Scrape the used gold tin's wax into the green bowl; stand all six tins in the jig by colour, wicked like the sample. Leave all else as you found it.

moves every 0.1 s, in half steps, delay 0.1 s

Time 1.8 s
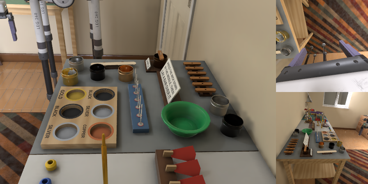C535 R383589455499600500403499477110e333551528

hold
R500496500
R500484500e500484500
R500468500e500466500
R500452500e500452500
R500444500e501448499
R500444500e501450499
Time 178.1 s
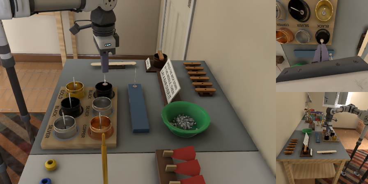C535 R480600429500600499468501595001e407534377

hold
hold
hold
R501520501
R501540501
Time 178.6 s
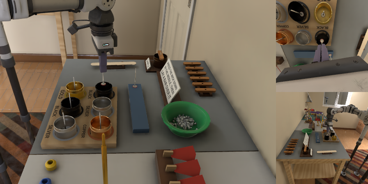C535 R479600430500600500468500595001e406536377

R501550501
R501548501
R501540501
R501530501
R500520500
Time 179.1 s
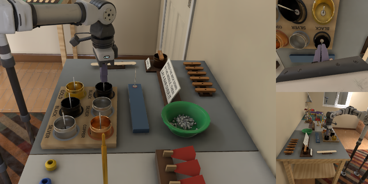C535 R480611430500600500468500595001e408541377

R499516499
hold
R500506500
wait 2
R500502500500500500521
R500500500
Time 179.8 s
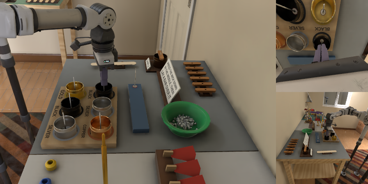C535 R480613430500600500468500595001e408542377

hold
hold
hold
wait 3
R500488500
R500476500
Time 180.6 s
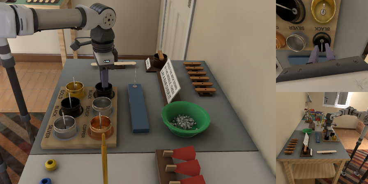C535 R480613430500600500468500595022e408542377

R501462499
R506454503
R533456518
R565466535
R586482548
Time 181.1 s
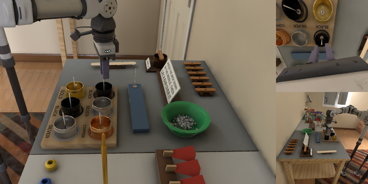C535 R482604431500600500468500595022e410537377

R591490552
R583496548
R571498538
R553498527
R533498518
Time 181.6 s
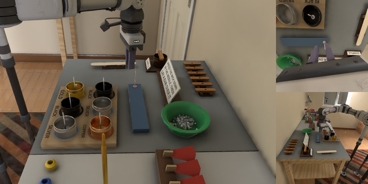C535 R503601443500600500468500595022e433536386

R517498509
R506500503
hold
hold
hold
R500516500
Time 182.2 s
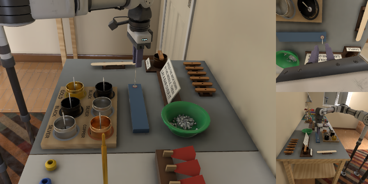C535 R507601445500600500468500595022e438536388

R499532501
R497544503
R497542503
R499534501
R499524501
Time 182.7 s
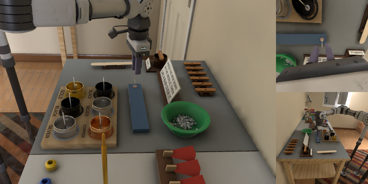C535 R507609445500600500468500595022e438540388

R500512500
R500504500
hold
R500500500500500500478
hold
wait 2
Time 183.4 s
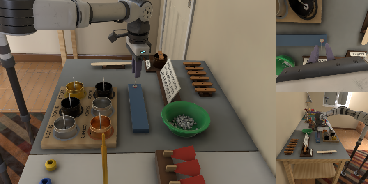C535 R507611446500600500468500595022e438541388

hold
hold
hold
hold
R491482487e483498491
R481466471
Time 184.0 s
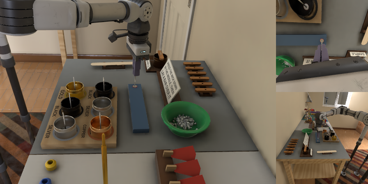C535 R507611446500600500468500595001e438541388

R465458445
R452462427
R444470416
R441476413
R442480412
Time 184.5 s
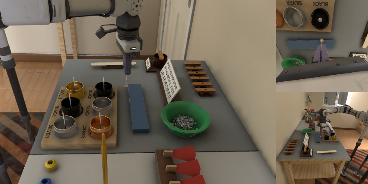C535 R497603432500600500468500595001e423537381

R441484413
R446490422
R457498433
R469502452
R480504467
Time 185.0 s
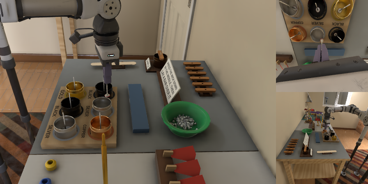C535 R484599411500600500468500595001e401535376

R489502483
hold
hold
hold
hold
R500520503
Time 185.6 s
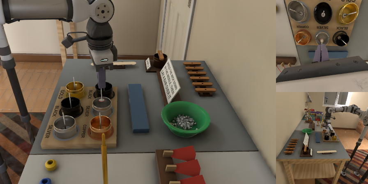C535 R481600407500600500468500595001e396536376

R500538503
R500550503
R500548500
R499540501
R500530500
